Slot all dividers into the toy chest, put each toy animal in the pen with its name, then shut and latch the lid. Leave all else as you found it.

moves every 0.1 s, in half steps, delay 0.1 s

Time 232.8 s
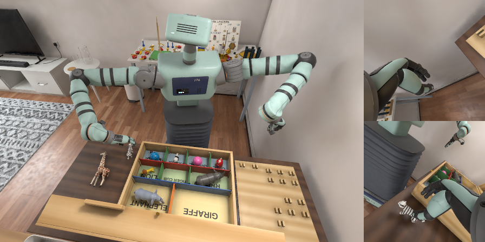C546 R426682381501597525600499501043t513511604i520567605m506567605e376610427 L613665392495597525402500481015t513475604i520447605m505447605e636592428

hold
hold
hold
R499510502
R499524502498500501500t500503500i500497500m500497500
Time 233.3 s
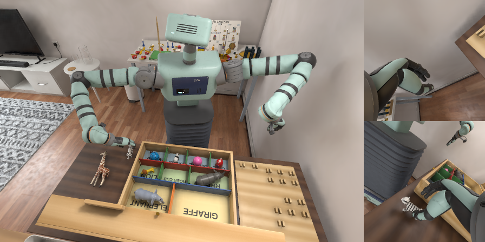C546 R425685381500597525600500501043t513511604i520567605m506567605e376612427 L613665392495597525402500481015t513475604i520447605m505447605e636592428

R499532502t500505500i500495500m500495500
R499536502498502501500t500505500m500495500
R499532502t500504500i500499500m500498500
R501522502t500501500i500499500m500498500
R501510502t500502500i500498500m500498500
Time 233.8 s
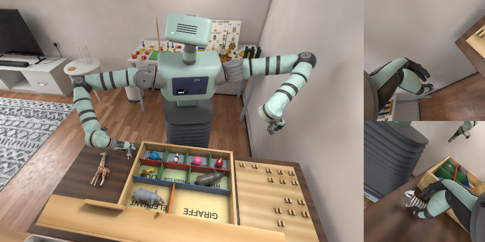C546 R425694381500597524600500500034t513516604i520563605m506563605e375618426 L613665392495597525402500481015t513475604i520447605m505447605e636592428

Rt501508499i500495500m500495499
Rt500502500i500499500m500499500
Ri500498500m500498500
Rt499502500i500496500m500496500
Rt500503500m500495500
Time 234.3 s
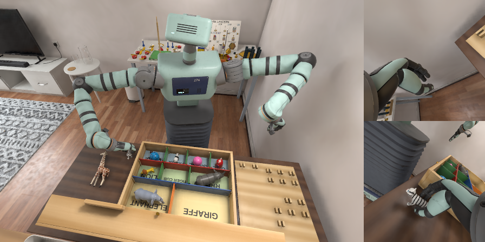C546 R425696381500597524600500500027t513521604i520560605m506559605e375619426 L613665392495597525402500481015t513475604i520447605m505447605e636592428

Ri500495500m500495500
Rt500503500i500495500m500495500
Rt500503500i500495500m500495500
Rt500503500i500495500m500495500
Rt500503500i500495500m500495500
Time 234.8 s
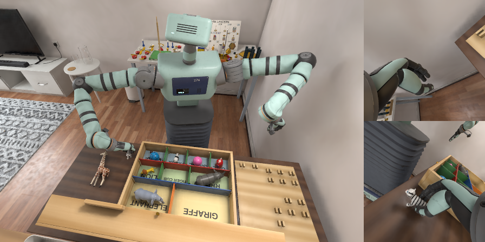C546 R425696381500597524600500500016t513524604i520552605m506552605e375619426 L613665392495597525402500481015t513475604i520447605m505447605e636592428

Rt500502499i500499499m500499499
Rt501508498i499497499m499497498
Rt501514496i499495498m499495497
Rt501515496i499494498
Ri499493497m500493497
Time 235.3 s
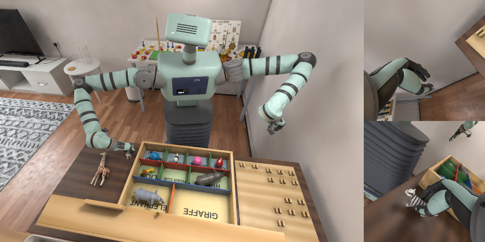C546 R425696381500597524600500500013t513525604i520551605m505550605e375619426 L613665392495597525402500481015t513475604i520447605m505447605e636592428

hold
hold
R501476502i499493498
R501452502
R499432502
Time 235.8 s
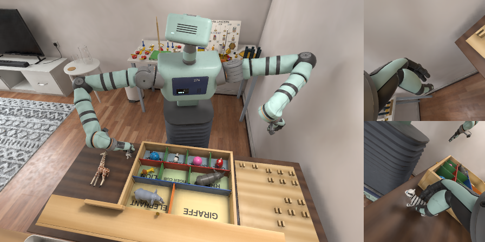C546 R425694381500597524600500500012t513526604i520550605m506550605e375618427 L613665392495597525402500481015t513475604i520447605m505447605e636592428

R502416501
R513408496500496500500
R528410488502492499500
R554438472502486499500
R579472457500478500500
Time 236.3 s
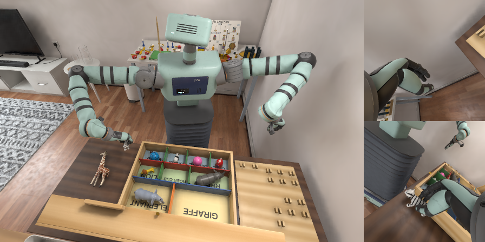C546 R428672380499597524600501503012t513525604i520550605m506550605e376605428 L613665392495597525402500481015t513475604i520447605m505447605e636592428

R592490449499474498500
R593496448499474498500
R594496450500474500500
R595496452500474500500
R595496452498476499500
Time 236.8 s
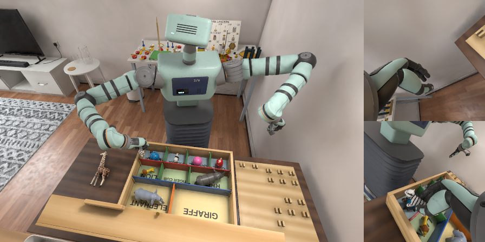C546 R451669366493597524596500526012t513525604i520550605m506550605e386627402 L613665392495597525402500481015t513475604i520447605m505447605e636592428

R595496452498476499500
R592498451498474499500
R592500451498474499500
R587504455498476499500
R578512459498480499500
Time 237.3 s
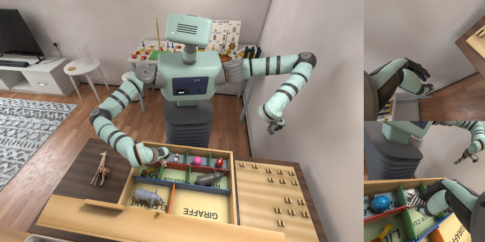C546 R477669352488597522587500550012t513525604i520550605m506550605e412630378 L613665392495597525402500481015t513475604i520447605m505447605e636592428

R553534473498486499500
R523556487498492499500
R505568496
R498568501
R496558501
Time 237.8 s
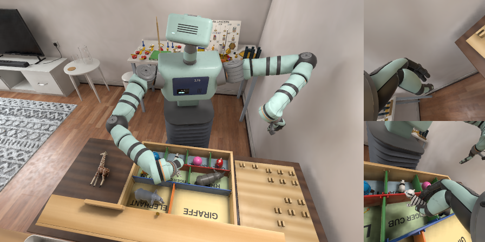C546 R490681345485597520580500560012t513525604i520550605m506550605e429634372 L614665392495597525402500481015t513475604i520447605m505447605e636592428

R499546502
R499534502
R499524502
R499512502
hold
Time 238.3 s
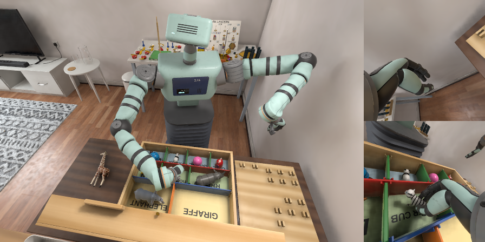C546 R490693345486597519580500560012t513525604i520550605m506550605e431640373 L614665392495597525402500481015t513475604i520447605m505447605e636592428

hold
Rt501511497i499495498m499495498
Rt500504499i500498499m500498499
Rt500499500i500501500m500501500
Rt500499500i500501500m500501500
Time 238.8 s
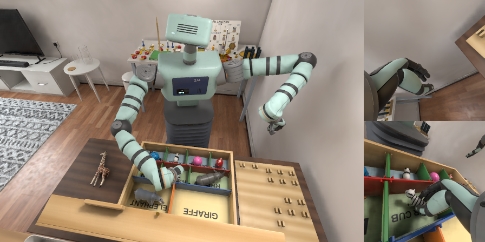C546 R490694345486597519580500559012t513525604i520550605m505550605e431640373 L614665392495597525402500481015t513475604i520447605m505447605e636592428

Rt500498500i500502500m500502500
Rt500498500i500503500m500502500
Rt500496500i500506500m500506500
Rt500497500
Rt500499500
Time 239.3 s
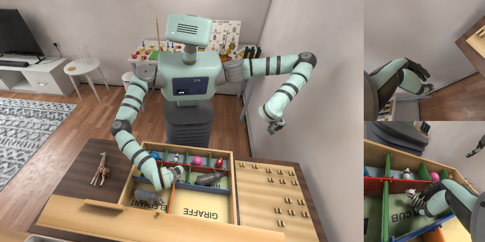C546 R490694345486597519580500559020t513522604i520554605m505554605e431640373 L613665392495597525402500481015t513475604i520447605m505447605e636592428

Rm500502500
R499494502
R499476502
R499454502t500497500i500503500m500503500
R499440502t500492500i500509500m500508500
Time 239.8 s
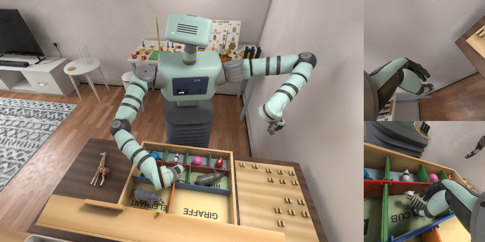C546 R490692345486597519580500559025t512521604i520558605m505558605e430639373 L613665392495597525402500481015t513475604i520447605m505447605e636592428

R492432502t500486500i500514500m500513500
R468434505499496498500m500512500
R440442509497490497500
R415466514496486495500m500503500
R398488514496484495500
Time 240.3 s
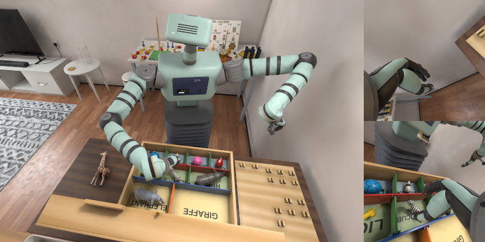C546 R481674345487598516577500563053t512507604i520572605m505572605e422630373 L614665392495597525402500481015t513475604i520447605m505447605e636592428

R390498515496482495500
R390498515496482495500
R392498514496482495500
R392498516496482495500
R392498514496482495500
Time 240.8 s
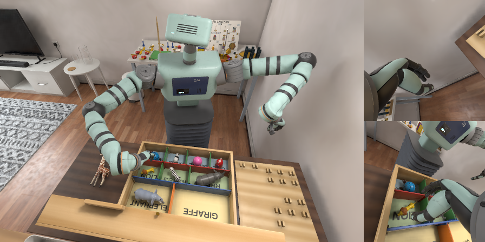C546 R455674348490599510567499574053t512506604i520572605m506573605e404623383 L613665392495597525402500481015t513475604i520447605m505447605e636592428

R392498514496482495500
R392498514496482495500
R392500514496482495500
R392500514495482495500
R392500516495482495500
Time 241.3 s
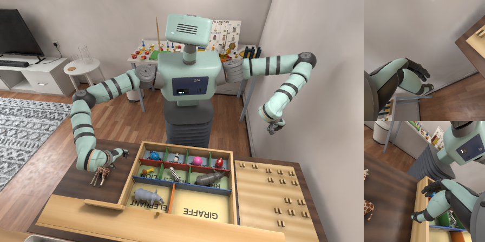C546 R422674352496600504553499585054t512506604i520572605m506573605e392615394 L613665392495597525402500481015t513475604i520447605m505447605e636592428

R394510516496484495500
R402526513497484497500
R428550510496488499500
R456566506498492499500
R478558504
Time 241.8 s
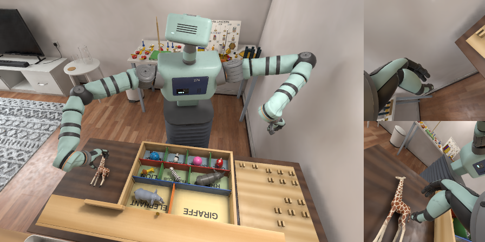C546 R398683355500600500541500591054t512506604i520572605m506573605e387614400 L613665392495597525402500481015t513475604i520447605m505447605e636592428

R493542504
R499522504
hold
hold
hold
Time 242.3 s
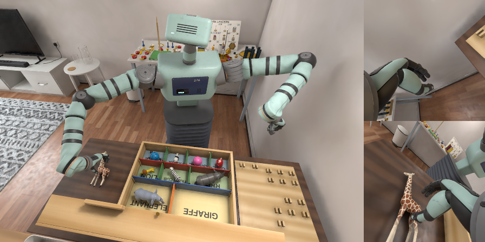C546 R397691355500600500540500592054t512506604i520572605m506573605e388619399 L613665392495597525402500481015t513475604i520447605m505447605e636592428

R498516501498498501500
R496536499t500504500i500497500m500497500
R496540499500498500500t500505500i500495500m500495500
R498532501t500501500i500499500m500498500
R501516502t500505500i499497500m500498500
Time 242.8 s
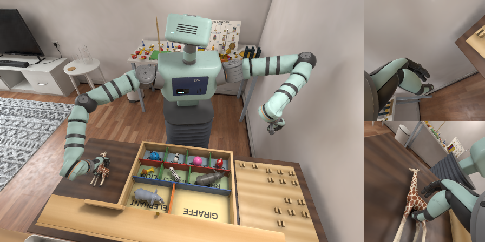C546 R396698354501600500539500592048t513509604i520570605m505570605e390623397 L613665392495597525402500481015t513475604i520447605m505447605e636592428

R501502502t500502500i500498500m500498500
Rt500504500
Rt500501500i500498500m500498500
Rt500504500i500495500m500495500
Rt500504500m500495500
Rt500504500i500495500m500495500
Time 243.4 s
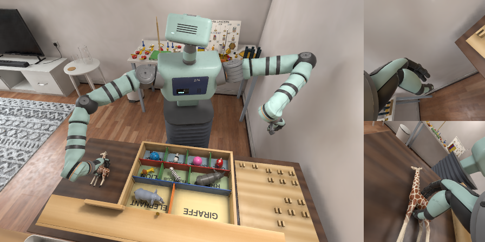C546 R396700354500600500539500592041t513513604i520566605m505567605e390624396 L613665392495597525402500481015t513475604i520447605m505447605e636592428

Rt500504500i500495500m500495500
Rt500504500m500495500
Rt500504500i500496500m500495500
Rt500499500i499500500m500495500
Rt500503499i500499499m500499499
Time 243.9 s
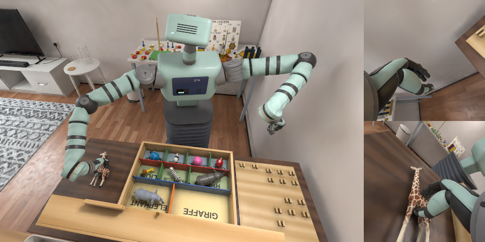C546 R396700354500600500539500592029t513518605i520560605m505559605e390624396 L613665392495597525402500481015t513475604i520447605m505447605e636592428

Rt501508498i500497499m500497498
Rt501514497i500495499m500496498
hold
Ri499494499m500495498
Rm499494498
hold
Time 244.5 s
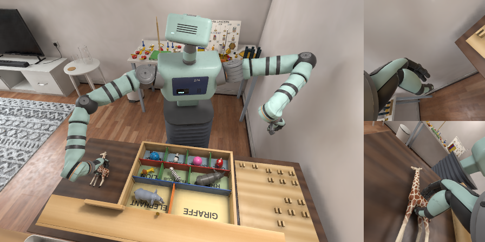C546 R396700354500600500539500592026t513520604i520559605m506558605e390624396 L613665392495597525402500481015t513475604i520447605m505447605e636592428

hold
R501478502
R501454502
R502432501
R503416503t500505499i500497500m500497500
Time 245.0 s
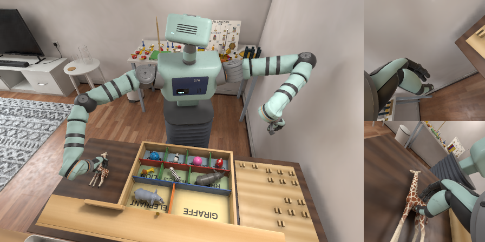C546 R396697354500600500539500592018t513525603i520556604m505555604e389621397 L613665392495597525402500481015t513475604i520447605m505447605e636592428

R505402503m500497500
R512400497500504500500t499495503i501500502m501499502
R536424488500516500500t499496503i501499501m501499502
R534464488502514499500t499498502i500497500m501498501
R513492496502506499500t500503501i500495500m500496500
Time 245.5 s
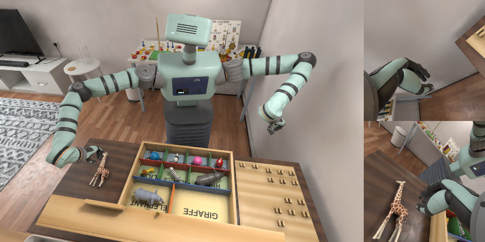C546 R400672353500600499544501590011t513528604i520552605m505551605e387610400 L613665392495597525402500481015t513475604i520447605m505447605e636592428

Rt500505500i500495500m500495500
Rt500505500i500496500m500495500
Rt500502500m500499500
R499506502500498500500t500492500i500508500m500509500
R495522504t500486500i500514500m500515500
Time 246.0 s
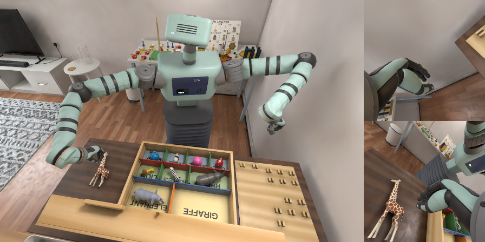C546 R401671352500600500546500589000t513532605i520546605m506545605e388610400 L613665392495597525402500481015t513475604i520447605m505447605e636592428

R489538505500496500500t500482500i500518500m500519500
R487550506500492500500t500481500i500519500m500519500
R485554506500492500500t500486500i500514500m500514500
R485552504498494501500
R489542505498494501500
